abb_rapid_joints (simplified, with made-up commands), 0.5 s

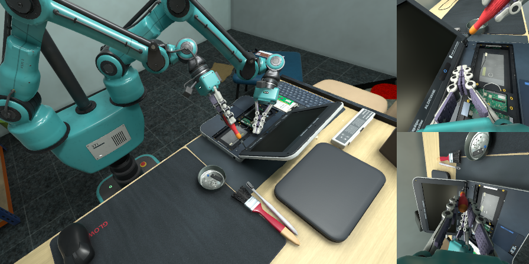R joints -58 40 128 -39 68 -16, 515 324 140, 69 1 -73, -72 14 -68, 20. L joints 44 59 138 54 106 78, 566 421 51, 34 -75 -57, -91 -41 0, 0. Torso joints 162. Camera 876 -50 620, -58 40 -71, 65 75 -11
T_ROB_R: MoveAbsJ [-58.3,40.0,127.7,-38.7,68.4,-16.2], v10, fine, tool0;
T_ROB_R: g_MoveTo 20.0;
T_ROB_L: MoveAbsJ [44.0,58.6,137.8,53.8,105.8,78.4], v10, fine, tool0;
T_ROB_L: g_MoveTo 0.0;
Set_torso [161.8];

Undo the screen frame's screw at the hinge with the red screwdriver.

T_ROB_R: MoveAbsJ [-58.2,40.2,128.4,-39.2,68.0,-84.5], v10, fine, tool0;
T_ROB_R: g_MoveTo 0.0;
T_ROB_L: MoveAbsJ [43.9,58.8,137.8,53.4,105.9,78.5], v10, fine, tool0;
T_ROB_L: g_MoveTo 0.1;
